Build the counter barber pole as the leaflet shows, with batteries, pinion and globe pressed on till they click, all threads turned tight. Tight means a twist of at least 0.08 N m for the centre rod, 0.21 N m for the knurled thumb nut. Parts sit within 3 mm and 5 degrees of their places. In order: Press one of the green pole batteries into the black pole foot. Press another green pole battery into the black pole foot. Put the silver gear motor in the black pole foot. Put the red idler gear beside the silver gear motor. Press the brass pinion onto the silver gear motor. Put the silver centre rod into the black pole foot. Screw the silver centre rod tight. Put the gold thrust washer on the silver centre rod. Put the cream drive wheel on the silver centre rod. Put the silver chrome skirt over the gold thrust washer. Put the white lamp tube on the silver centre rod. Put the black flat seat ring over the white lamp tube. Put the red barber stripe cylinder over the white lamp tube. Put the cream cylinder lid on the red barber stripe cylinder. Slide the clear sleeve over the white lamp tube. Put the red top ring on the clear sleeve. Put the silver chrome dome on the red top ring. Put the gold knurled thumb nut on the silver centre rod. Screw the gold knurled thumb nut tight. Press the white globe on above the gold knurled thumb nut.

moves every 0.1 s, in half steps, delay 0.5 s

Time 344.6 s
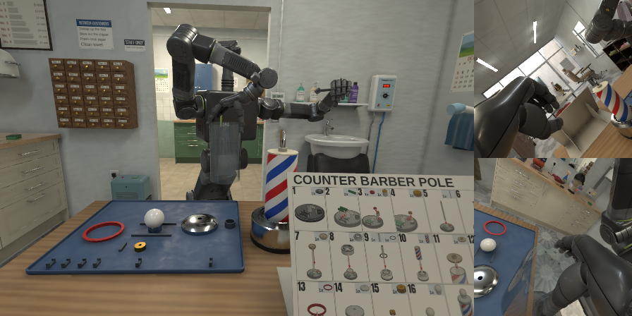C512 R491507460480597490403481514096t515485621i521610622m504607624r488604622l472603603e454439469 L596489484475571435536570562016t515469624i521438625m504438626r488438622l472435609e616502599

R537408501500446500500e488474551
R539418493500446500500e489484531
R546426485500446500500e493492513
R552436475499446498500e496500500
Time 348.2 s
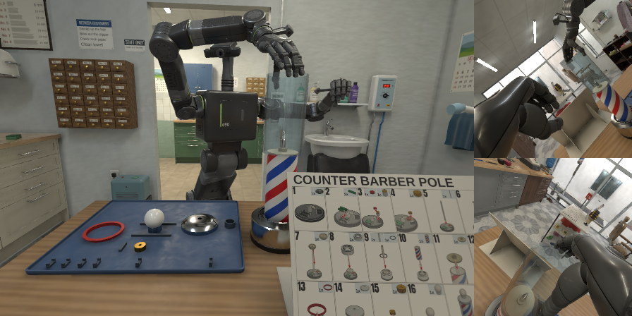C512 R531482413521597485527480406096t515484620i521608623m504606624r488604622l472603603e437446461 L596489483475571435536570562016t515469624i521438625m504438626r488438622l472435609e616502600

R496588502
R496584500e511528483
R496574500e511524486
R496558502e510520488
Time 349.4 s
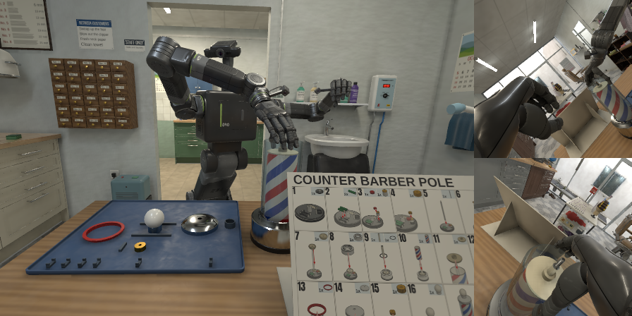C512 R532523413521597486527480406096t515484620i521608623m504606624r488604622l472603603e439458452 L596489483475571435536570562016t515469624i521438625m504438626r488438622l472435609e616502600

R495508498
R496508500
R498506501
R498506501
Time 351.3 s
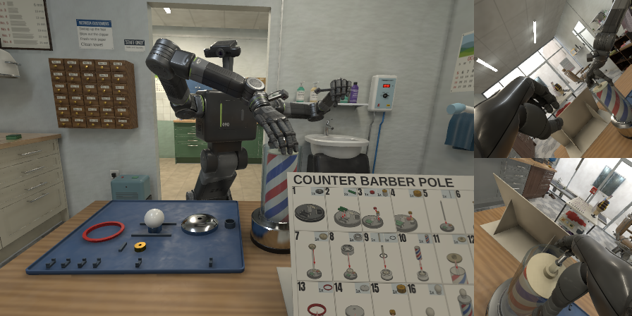C512 R531526412521597485527480406096t515481618i521611621m504609623r488607621l472606601e439460451 L596489483475571435536570562016t515469624i521438625m504438626r488438622l472435609e616502600

Rt500500499
Rm500501500l500501499
hold
hold
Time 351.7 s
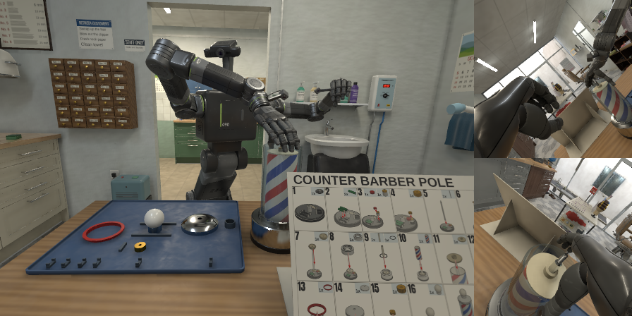C512 R531526412521597485527480406096t515472615i522621614m504621616r488621612l472618592e439460451 L596489484475571435536570562016t515469624i521438625m504438626r488438622l472435609e616502600

hold
R497496499
R497486499
R498470501
R496456502
R496450502
R496452502
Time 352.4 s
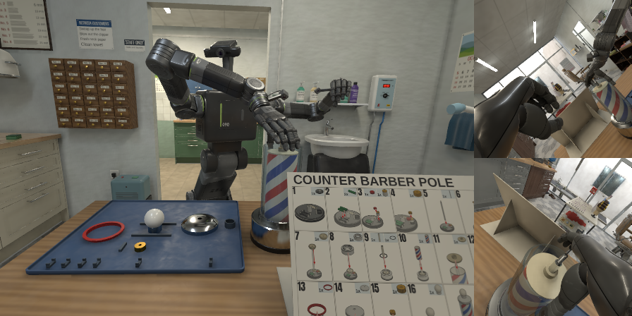C512 R531526412521597485527480406096t515473614i522622614m504622615r488622611l472618591e439460451 L596489483475571435536570562016t515469624i521438625m504438626r488438622l472435609e616502600

R498454501
R498468501
hold
hold
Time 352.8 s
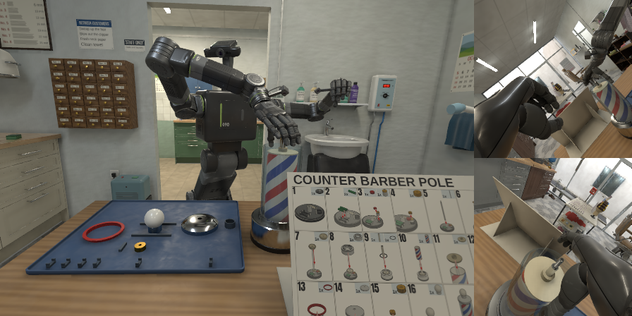C512 R531521412522597485527480406096t515473614i522622614m504622615r488622611l472618591e437458453 L596489483475571435536570562016t515469624i521438625m504438626r488438622l472435609e616502600

hold
hold
hold
hold
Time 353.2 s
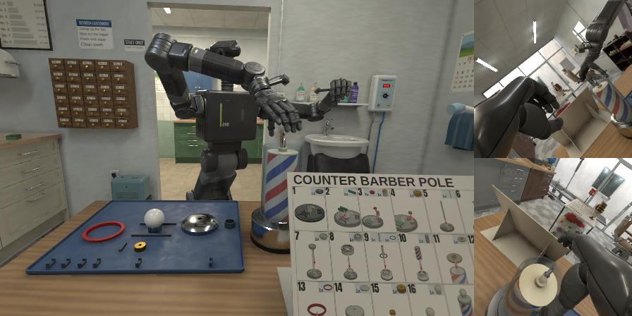C512 R531513412521597485527480406096t515473614i522622614m504622615r488622611l472618591e437455454 L596489484475571435536570562016t515469624i521438625m504438626r488438622l472435609e616502600

hold
Ri500500501
R496500500t501502502i500497503m500498501r500496502
Rt502506505i501492507m501494504r499474506l501488509
Rt501511507i502487508m502489507r501431490l503451514
R498498501t499513507i502488507m502487508r502425461l507426491
Rt500510505i501491504m501490506r502450451l506437460
Rr502484468l504471457
Rt500502501r501498490l501495476
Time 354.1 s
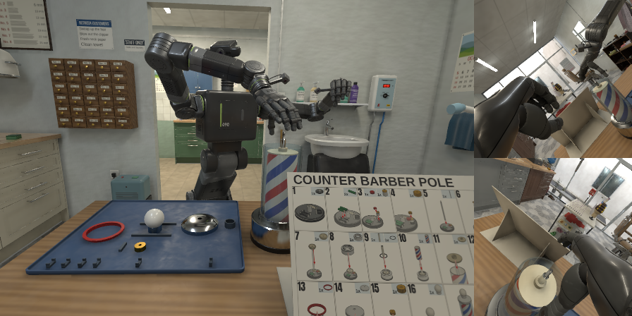C512 R531514412521597485527480406096t515474616i522619617m504620617r487615614l472616594e437455454 L596489484475571435536570562016t515469624i521438625m504438626r488438622l472435609e616502600

Rr500500498l501500494
R490498498500504500500t499504501i500492501m500495500r500500496l501500496
R470498498500514500500t500509501i500486501m500490500r500500496e491488509
R442498496501528502500t500513501i500485501m500488500
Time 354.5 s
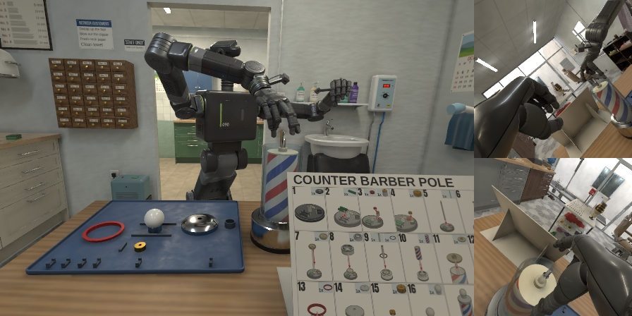C512 R531514412521597485527480406096t516487623i523606624m506607625r490540571l479539569e437455454 L596489484475571435536570562016t515469624i521438625m504438626r488438622l472435609e616502600

R412498496503544501500t500513501i500487500m500488500l500500499
R393498494504554503500i500487500m500488500
R384502492505560504500i500487500m500488500
R381504492505562504500t500502498i500487500m500488500
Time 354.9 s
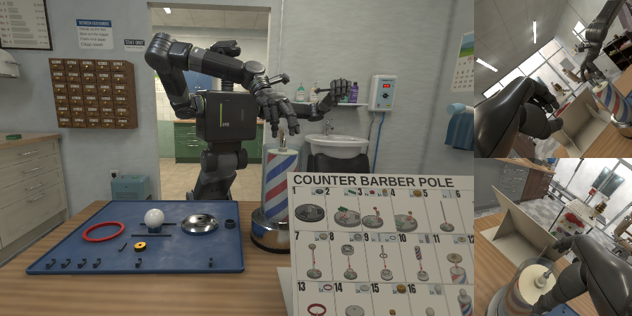C512 R530514412521597485524480405094t515491624i523598625m506602625r490540567l479539561e436455454 L596489483475571435536570562016t515469624i521438625m504438626r488438622l472435609e616502600

R380504490505562504500t500507499i500488500m500488500e462506500
R380506490505562504500t500510499i500489500m500488500e461512498
R380508490506562504500t500511500i500496500m500488500
R380510490505562502500t500512500i500496500m500493500
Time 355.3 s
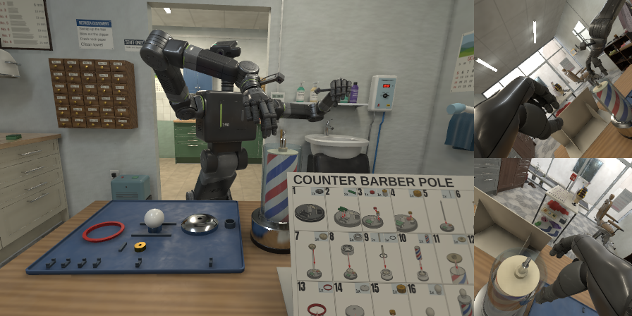C512 R514514411516597481498481402066t515504626i523583625m506588625r490540566l479539560e430452457 L596489484475571435536570562016t515469624i521438625m504438626r488438622l472435609e616502599

R382508489505562502500t500511500m500495500
R382510489505562502500t500511500m500497500
R383514491505562502500t500502500i500498500m500497500
R383518491505562502500i501500500m500499500e463514503
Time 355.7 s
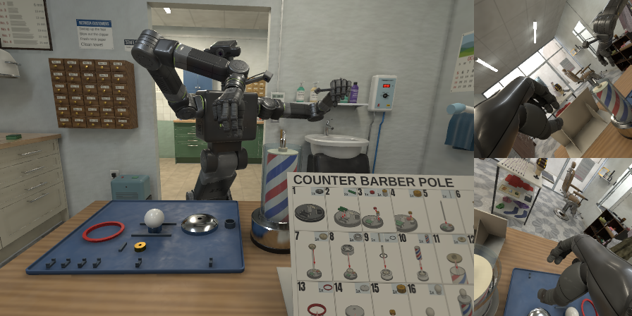C512 R489515409504598480455484412041t515513624i523567625m506571625r490540566l479539560e423453457 L596489484475571435536570562016t515469624i521438625m504438626r488438622l472435609e616502600

R384524490506564499500t500503500e467518501
R386532489506566499500t500508499i500498499m500497499r500500499l500500499e468524499
R391544489506568499500t500501500i499500500m501500500l500501500e471534492
R395552489506568499500t500502500i499499500m500499500l501500500e475536490
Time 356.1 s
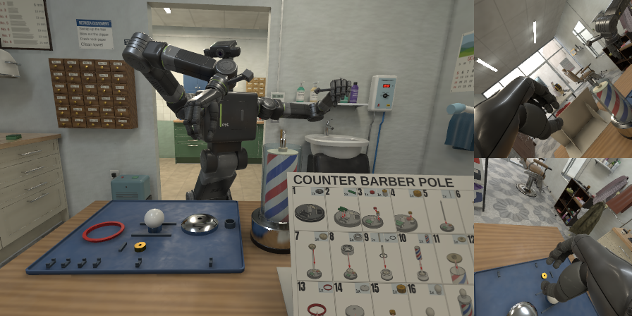C512 R469517408498598482428486433026t515525624i523565625m506566625r490540566l479539560e415456458 L596489484475571434536570562016t515469624i521438625m504438626r488438622l472435609e616502600

R401562488505568497500i500501501m500501501l500500501
R410570490503566496500t500501500
R415580492503566496500m500501500
R420586494503566496500
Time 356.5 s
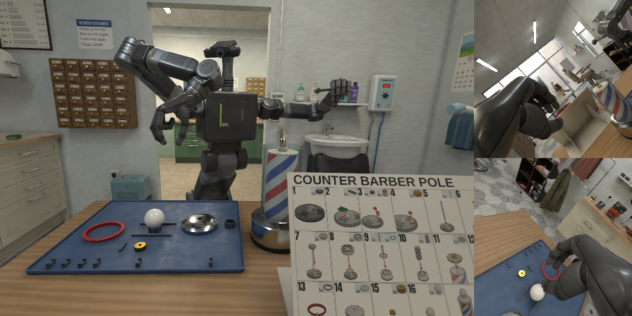C512 R448522406492599488406489467021t515529624i524564625m506564625r490540566l479539559e409460458 L596489484475571434536570562016t515469624i521438625m504438626r488438622l472435609e616502600

R429594494503566496500e492570480
R436598494502562495500
R441602494502562495500
R444602495500560496500e501574484
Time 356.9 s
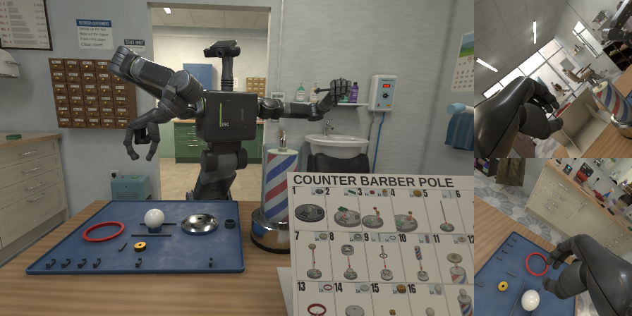C512 R430534405491599495401491511022t515528624i524565626m506565626r490540566l479539560e405469455 L596489483475571434536570562016t515469624i521438625m504438626r488438622l472435609e616502600

R446602496500560496500e506580486
R450596499500554496500
R458578497498544496500
R472554499498530496500
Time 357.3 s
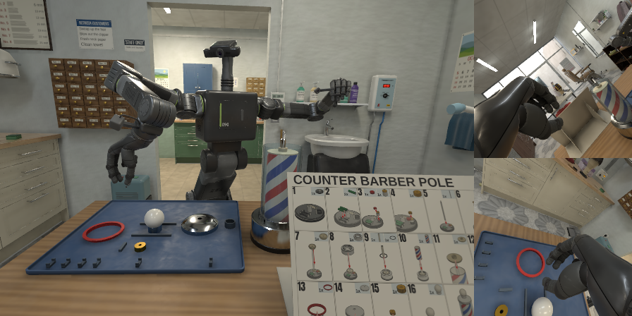C512 R417552404493600501414493551022t515528624i524565626m506565625r490540566l478539560e403481452 L595489483475571435536570562016t515469624i521438625m504438626r488438622l472435609e616502600

R487526500497516499500
R496508502499506498500
hold
R498498501500500500500
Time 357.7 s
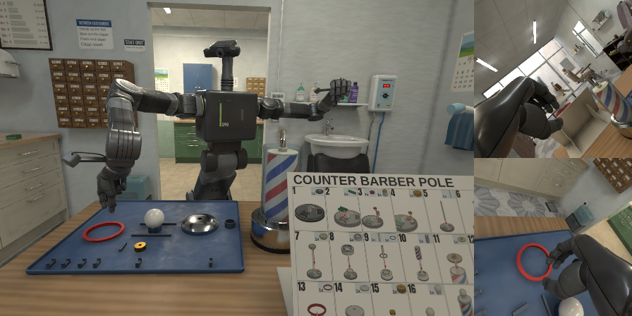C512 R407571403497600504439495579022t515528624i524565626m506565625r490540566l478539560e405495449 L595489483475571434536570562016t515469624i521438625m504438626r488438622l472435609e616502600

hold
hold
R502514499
R502536499
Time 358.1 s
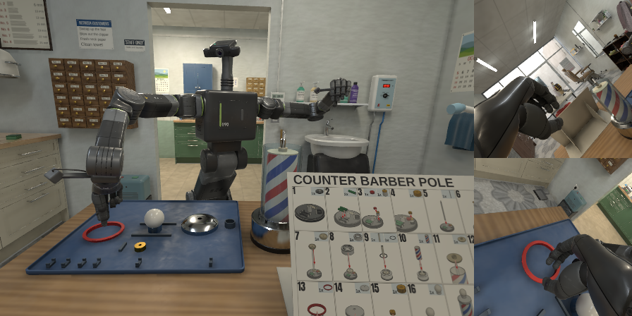C512 R404577403498600503448496585022t515528624i524565626m506565625r490540566l478539560e406498449 L595489483475571435536570562016t515469624i521438625m504438626r488438622l472435609e616502600

R501552497
R501554497
R501546497
R500536500
R500522500
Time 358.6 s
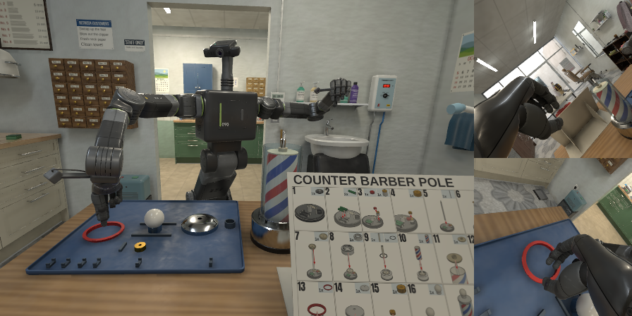C512 R404580403498600503448496585022t515528624i524565626m506565625r490540566l478539560e407500448 L595489483475571435536570562016t515469624i521438625m504438626r488438622l472435609e616502600

hold
hold
Rt500501500i500498500m500499500
Rt500505500i500494500m500495500
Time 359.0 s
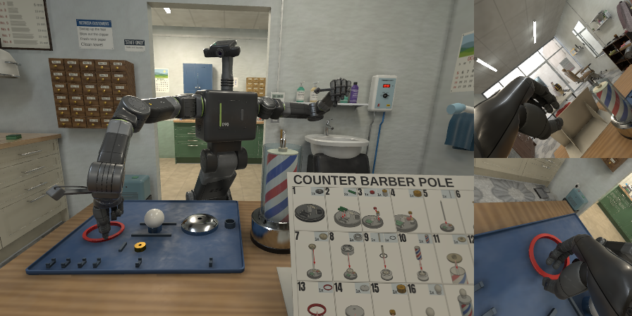C512 R404588402498600503448496585022t515528624i524565626m506565625r490540566l478539560e412507447 L595489483475571435536570562016t515469624i521438625m504438626r488438622l472435609e616502600

Ri500494500
Rt500504500i500493499m500495500
Rt500504500i500493499m500495500
Rt500504500i500494500m500495500
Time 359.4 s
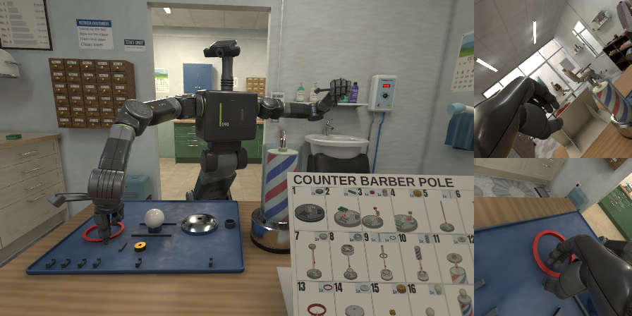C512 R404590402498600503447496585022t515528624i524565626m506565625r490540566l478539560e412508447 L595489483475571435536570562016t515469624i521438625m504438626r488438622l472435609e616502600

Rt500502500i500497500m500495500
Rt500499500i499501500m500495500
Rt500504499i499496499m500498499
Rt501511497i499494498m500497498r500501498l501500498
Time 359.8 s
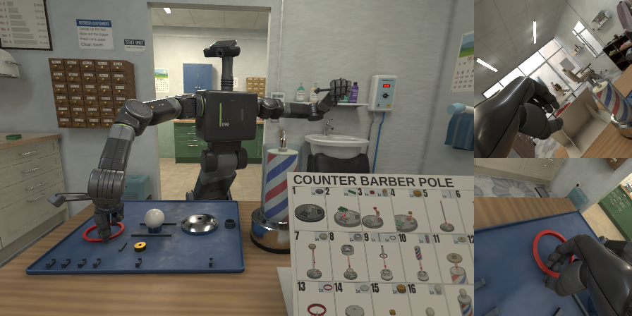C512 R404590402498600503447496585008t515534624i524556625m506558625r490540566l478539560e412508447 L595489483475571435536570562016t515469624i521438625m504438626r488438622l472435609e616502600

Rt501517495i499491497m500496497r500500497l501500497
Rm499495497r500500497
Rt502516495i498492497m499493497r500500497l501500497
Rr500500497
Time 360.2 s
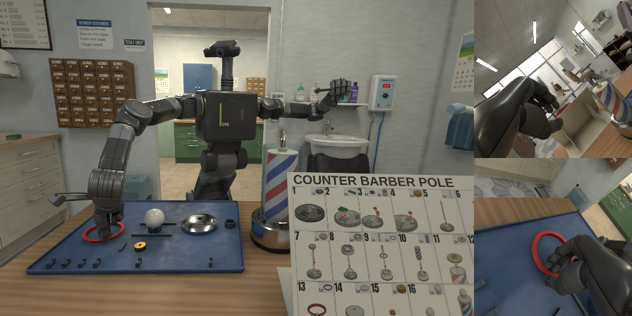C512 R404590402498600503447496585007t515533625i524556626m506555626r490540566l478539560e412507447 L595489483475571435536570562016t515469624i521438625m504438626r488438622l472435609e616502600

Rr500500497l500500498
Ri498491497r500500497l500500498
hold
Rr500501498l500501498
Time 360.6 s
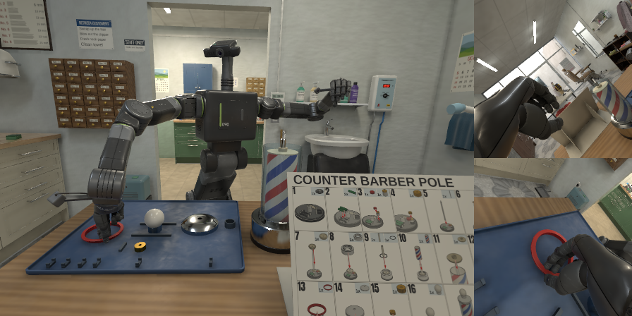C512 R404590402498600503447496585005t515535625i524554626m506556625r490540562l479539556e412507447 L595489483475571435536570562016t515469624i521438625m504438626r488438622l472435609e616502600

R501500502
hold
Rm500494497r499501498l500501498
hold
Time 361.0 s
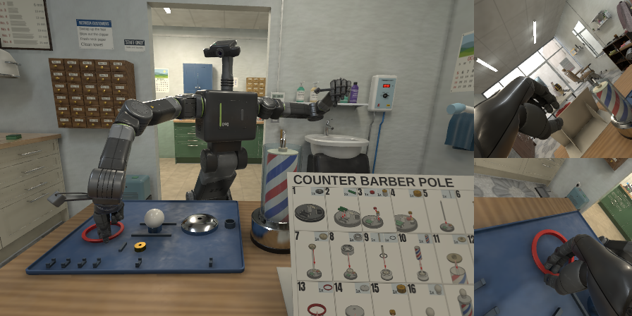C512 R404590402498600503447496585004t515535625i524554626m506555625r490540559l479539554e412507447 L595489483475571435536570562016t515469624i521438625m504438626r488438622l472435609e616502600

hold
R501492502t503516495r500502499l500501499
R501482502
R501468502
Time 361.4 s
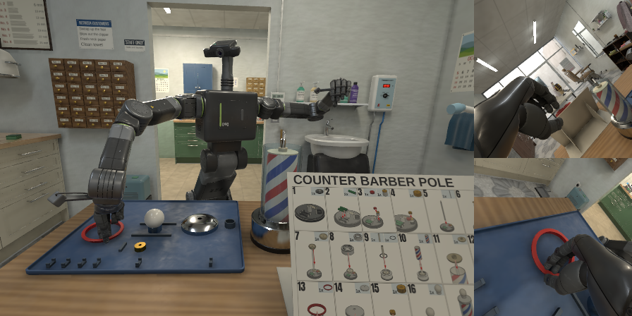C512 R404590402498600503447496585004t515535625i524554626m506555625r490541557l478541552e412507447 L595489483475571435536570562016t515469624i521438625m504438626r488438622l472435609e616502600

R504456503500496500500t500507497
R515434503500486500500t501508497i498494498m499497499
R528418506500476500500t501508497
R525436505500478500500
R513468504m500497499
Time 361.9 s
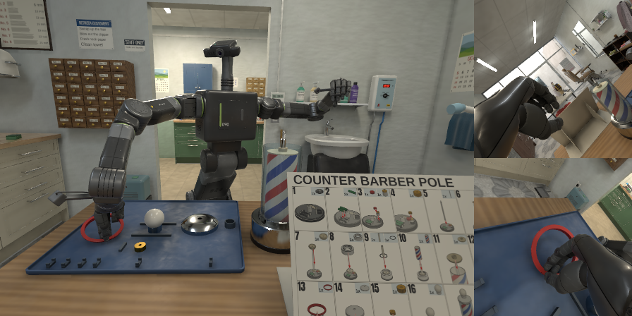C512 R405588402498600503447496585000t516543623i524551625m506551623r490543556l478542551e411505447 L595489483475571435536570562016t515469624i521438625m504438626r488438622l472435609e616502600

Rt501509497
Rt501508497
R497502499500502500500t501505498i499496498m500499499
R491510500500506500500t501499500i500502500m500504501r500499502l500499501
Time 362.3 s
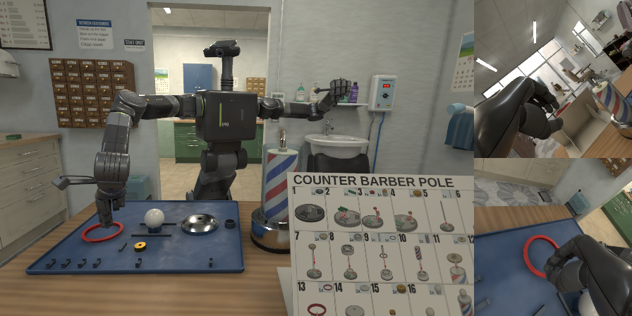C512 R408576403497600503439496579000t515543622i523550625m505551623r490543556l478542551e406496449 L595489483475571435536570562016t515469624i521438625m504438626r488438622l472435609e616502600

R484518499500510500500t500490501i502512501m501511501r500499503l501498505
R480524497500514500500t500486501i501515501m501513501r500498506l501497507
R480524497499514498500t500488501i500512500m501511501l501498507
R485526497499512498500t500493501
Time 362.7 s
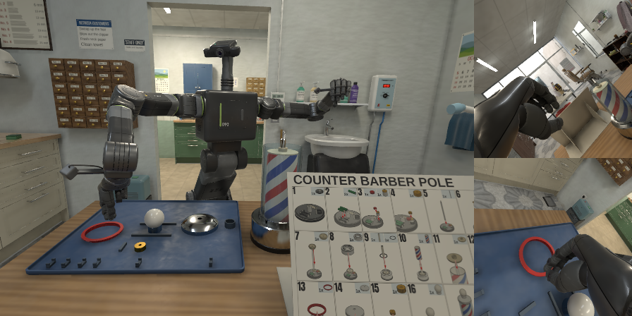C512 R409575403497600503437496578000t515543623i523550625m506551624r490543556l478542551e406496449 L595489483475571435536570562016t515469624i521438625m504438626r488438622l472435609e616502600

R486528498499510498500r500500502
R490534498500506500500r500500502l500500501
R494536501500504500500r500500502
R498534501r500500502
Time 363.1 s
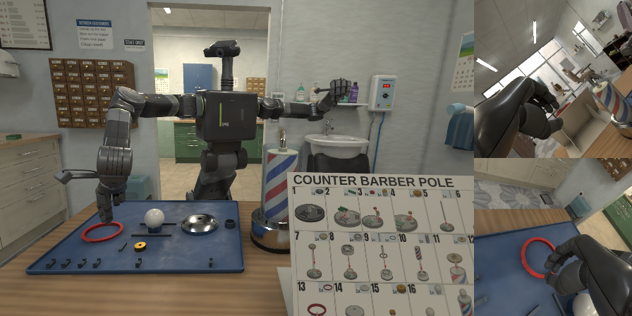C512 R406579403498600503443496582018t515531624i524564626m507563625r490541561l479539557e407499448 L595489483475571435536570562016t515469624i521438625m504438626r488438622l472435609e616502600

R500530500r500500502
R500526500
R501520502
hold
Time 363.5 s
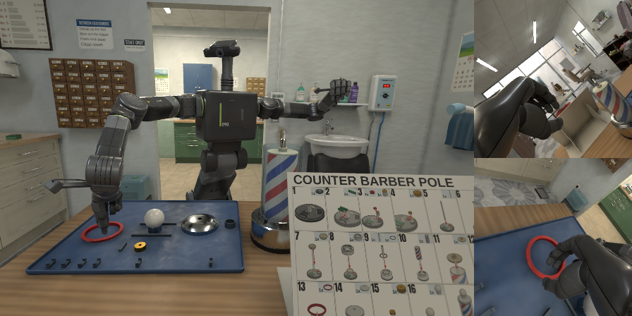C512 R404585402498600503447496585022t515528624i524566625m507566625r490541564l478539559e410504448 L595489483475571435536570562016t515469624i521438625m504438626r488438622l472435609e616502600

hold
R498502501
Rt500504500i500497500m500496500
Rt500505500i500496500m500495500
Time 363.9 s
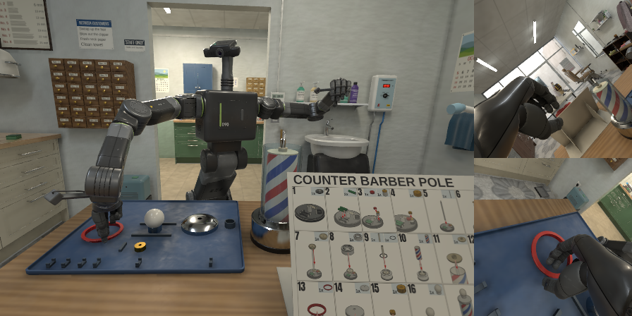C512 R404590402498600503448496585022t515528624i524566625m507566625r490541565l478539559e412508447 L595489483475571435536570562016t515469624i521438625m504438626r488438622l472435609e616502600

Ri500496500m500495500
Rt500506500i500495500m500495500
Rt500506500i500495500m500495500
Rt500507499i500495500m500495500
Rt500509499i500495500m500494500
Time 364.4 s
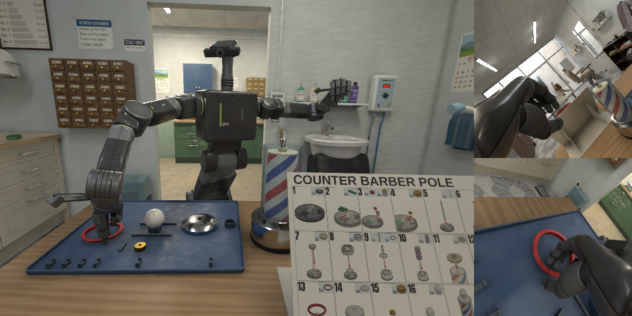C512 R404591402499600503448497585020t515529625i524564625m507564625r490541565l478539559e412508447 L596489484475571435536570562016t515469624i521438625m504438626r488438622l472435609e616502600

Rt500509499i500495500m500494500
Rt500504499i500495500m499499500
Rt500508497i500499499m499497498
Rt501514495i499497498m499495497r500500499l501501499
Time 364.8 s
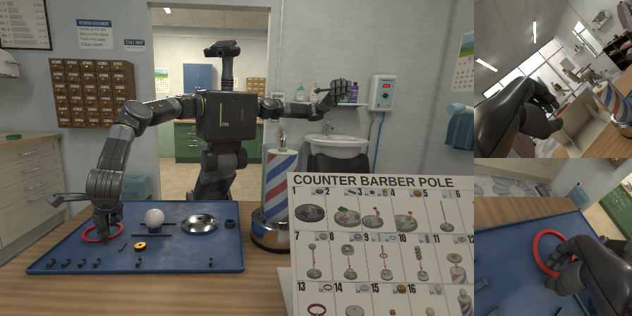C512 R404591402499600502448497585011t515531626i524558625m507557626r490541565l478539559e412508447 L596489483475571435536570562016t515469624i521438625m504438626r488438622l472435609e616502600

Rt501520493i498496497m499493496r500500497l501501497
Ri498494498
Rm500492496r500500497
Rr500500497l500500498
